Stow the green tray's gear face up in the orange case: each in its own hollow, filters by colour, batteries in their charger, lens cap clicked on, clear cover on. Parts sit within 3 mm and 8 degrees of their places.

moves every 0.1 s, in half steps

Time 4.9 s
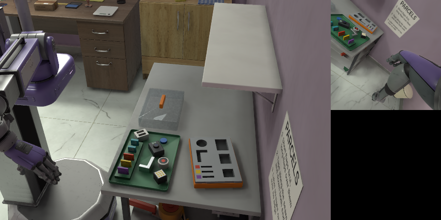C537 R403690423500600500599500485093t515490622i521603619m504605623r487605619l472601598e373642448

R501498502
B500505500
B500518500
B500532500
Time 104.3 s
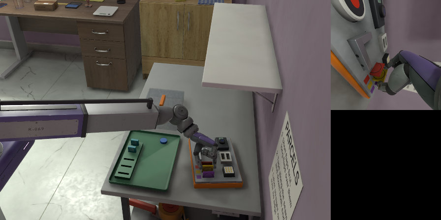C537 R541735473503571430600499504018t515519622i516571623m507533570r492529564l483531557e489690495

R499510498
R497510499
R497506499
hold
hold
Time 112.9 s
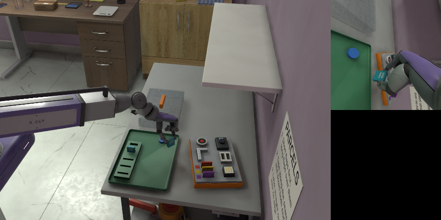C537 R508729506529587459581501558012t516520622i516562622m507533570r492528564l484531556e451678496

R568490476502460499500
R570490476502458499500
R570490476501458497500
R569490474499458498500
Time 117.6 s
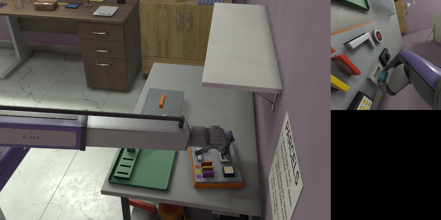C537 R562735491549587501498500600016t513518622i515565623m507533570r492528565l484531556e516685459

Rt501494500i499513500m500500506r500500503l499500506
Rt502493500i500514500m500500509r499502509l500499507
Rt501494500i500512500m500502508l499501507
Rt501498501m500501505r499501505l500500504
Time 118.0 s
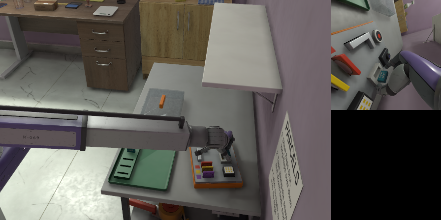C537 R562735491549587501498499600031t515511622i515580623m507533579r492530573l482531564e516685459

R497492499t500501501m500501503r500501503l500500503
R497478499t500503500m500501503r500501503l500501502
R495462498500502500500m500501503r500501503l500501503
R483456501499510498500m500501503r500501503l500502505
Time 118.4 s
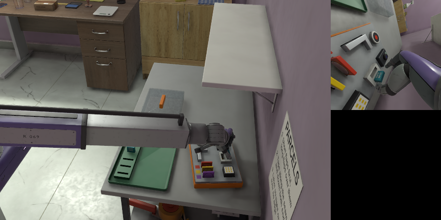C537 R561730491549587501499500600030t515513622i515581623m507535583r492531577l482532567e516682459

R465462505499522498500m499501503
R443476510500532500500m499501503
R431488513500538500500m500501503
R425496513500540500500m500501502l500500501
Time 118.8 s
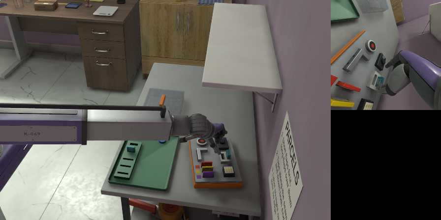C537 R551727493548587490521500598030t515514622i515581623m506536586r492532579l482533570e502677464

R425498513499540498500
R425498513500540500500
R425498513500540500500
R425500513500540500500
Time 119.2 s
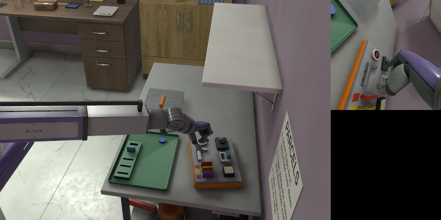C537 R536727495544587477546500589030t515514622i515581623m506536587r492532579l482532570e483677473

R423500514500540500500
R425500513500540500500
R425500513500542500500
R425500513500542500500
